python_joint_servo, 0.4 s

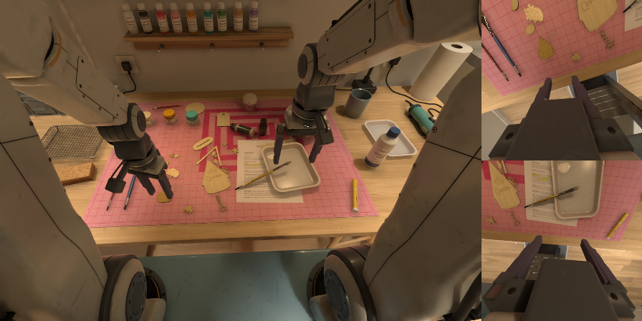R joints -6 5 128 0 48 6, 580 -153 210, 0 0 -100, 0 -100 0, 80. L joints 2 11 141 0 28 -18, 545 197 129, 0 0 -100, -27 -96 0, 41. Torso joints 648. Camera 236 -3 634, 63 -3 -78, -4 -100 0
right.servo_j([-0.105, 0.081, 2.228, -0.001, 0.832, 0.106])
right.gripper.move(0.080)
left.servo_j([0.043, 0.197, 2.461, -0.008, 0.486, -0.306])
left.gripper.move(0.041)
torso.move(0.648)

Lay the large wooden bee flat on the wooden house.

right.servo_j([-0.105, 0.081, 2.228, 0.000, 0.832, 0.105])
left.servo_j([-0.134, 0.534, 2.463, 0.005, 0.149, -0.299])
